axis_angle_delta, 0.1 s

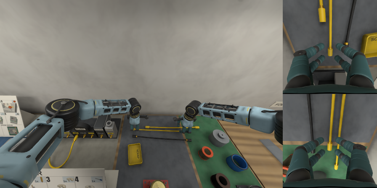R 482 -283 54, 0 1 -100, 100 4 0, 27, tips 19 -22 130, 19 21 130, -19 21 130, -19 -21 130. L 495 47 54, 0 0 -100, -100 3 0, 27, tips 19 22 130, 19 -21 130, -19 -21 130, -19 20 130. Base. Camera 139 0 675, 75 1 -66, 1 -100 0

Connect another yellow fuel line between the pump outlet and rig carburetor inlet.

right position: -0.4 0.3 -2.5; rotation: 0.08 0.02 -1.00 0.9; gripper: 0.1; thumb: 0.0 1.5 -0.5; index: 0.0 -2.2 -0.9; middle: 0.0 -2.2 -0.9; ring: 0.0 2.2 -0.8
left position: -0.1 -0.1 -2.5; gripper: 0.0; thumb: 0.0 -1.6 -0.5; index: 0.0 2.4 -0.9; middle: 0.0 2.4 -0.9; ring: 0.0 -2.4 -0.9
base: 0.0 0.0 0.0
